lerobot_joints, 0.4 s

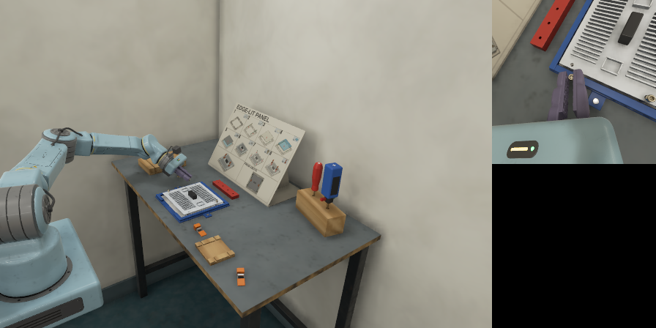R joints -73 90 -73 72 -142 -63 106, 617 293 845, 49 -70 -51, -82 -57 -1, 7. Torso joints 529. Base. Camera 71 -796 1481, 55 72 -43, 81 -59 4
{"j1.pos": -73.4, "j2.pos": 90.2, "j3.pos": -73.2, "j4.pos": 71.8, "j5.pos": -141.6, "j6.pos": -63.2, "j7.pos": 105.9, "grip.pos": 10, "t1.pos": 529.1, "forward.pos": 0.0, "left.pos": 0.0, "turn_left.pos": 0.0}

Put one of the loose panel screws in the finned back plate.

{"j1.pos": -72.3, "j2.pos": 90.3, "j3.pos": -73.2, "j4.pos": 72.0, "j5.pos": -141.7, "j6.pos": -61.9, "j7.pos": 104.9, "grip.pos": 1, "t1.pos": 529.1, "forward.pos": 0.0, "left.pos": 0.1, "turn_left.pos": 0.0}
